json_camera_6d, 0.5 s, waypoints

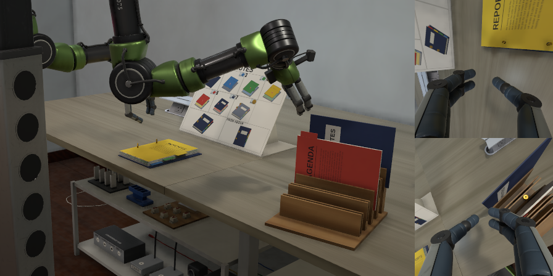R 235 -83 1413, 43 73 53, 29 44 -85, 16, tips 0 -17 145, 12 16 146, -12 15 146. L -216 -80 1918, 35 75 56, -65 63 -42, 29, tips 0 24 145, 12 -23 147, -12 -23 147. Base. Camera 565, 2 -96 -28
{"right": {"position": [0.235, -0.083, 1.413], "rotation": [0.853, -0.522, 0.024, 0.292, 0.438, -0.850], "gripper": 0.016, "thumb": [0.000, -0.017, 0.145], "index": [0.012, 0.016, 0.146], "middle": [-0.012, 0.015, 0.146]}, "left": {"position": [-0.216, -0.080, 1.918], "rotation": [0.670, 0.217, -0.710, -0.653, 0.627, -0.425], "gripper": 0.029, "thumb": [0.000, 0.024, 0.145], "index": [0.012, -0.023, 0.147], "middle": [-0.012, -0.023, 0.147]}, "base": [0.000, 0.000, 0.000]}

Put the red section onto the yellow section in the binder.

{"right": {"position": [0.304, -0.048, 1.322], "rotation": [0.871, 0.098, -0.481, -0.470, 0.449, -0.760], "gripper": 0.016, "thumb": [0.000, -0.018, 0.145], "index": [0.012, 0.016, 0.146], "middle": [-0.012, 0.016, 0.146]}, "left": {"position": [-0.216, -0.080, 1.918], "rotation": [0.670, 0.219, -0.709, -0.654, 0.627, -0.424], "gripper": 0.030, "thumb": [0.000, 0.024, 0.145], "index": [0.012, -0.022, 0.146], "middle": [-0.012, -0.022, 0.146]}, "base": [0.000, 0.000, 0.000]}
